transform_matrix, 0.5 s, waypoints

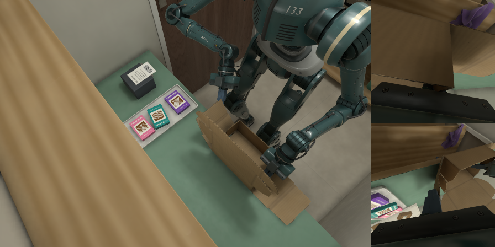R 354 1 104, 62 45 -64, -31 89 33, 0. L 434 317 36, 65 0 -76, 0 100 0, 2. Base. Camera 731 394 1060, -20 -40 -90, -77 63 -10
right matrix: -0.719 -0.311 0.621 0.354 0.008 0.891 0.455 0.001 -0.695 0.332 -0.638 0.104; gripper: 0.000
left matrix: -0.762 0.004 0.647 0.434 0.005 1.000 0.000 0.317 -0.647 0.003 -0.762 0.036; gripper: 0.002
base: 0.000 0.000 0.000

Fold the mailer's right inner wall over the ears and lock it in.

right matrix: -0.876 -0.149 0.459 0.390 0.011 0.945 0.327 0.065 -0.482 0.291 -0.826 0.128; gripper: 0.049
left matrix: -0.761 0.015 0.649 0.432 0.013 1.000 -0.008 0.315 -0.649 0.002 -0.761 0.027; gripper: 0.000
